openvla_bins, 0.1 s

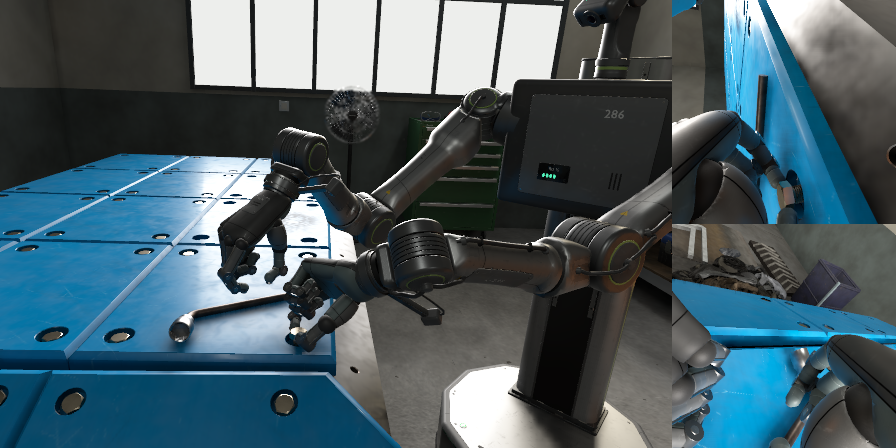R -133 109 730, -4 95 30, -69 19 -70, 20, tips 20 29 128, 20 82 130, 8 52 88, -11 48 79, -25 47 71. L -70 172 669, -72 69 -1, 28 28 -92, 12, tips 20 -34 128, 21 -74 130, 7 -53 75, -12 -51 67, -26 -50 60. Camera 398, 4 -96 -29

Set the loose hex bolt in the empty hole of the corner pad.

128 128 128 128 128 128 45 128 128 128 128 128 128 128 128 128 128 128 128 128 128 128 128 128 128 128 128 128 32 128 130 128 128 126 128 128 128 128 128 128 128 128 128 128
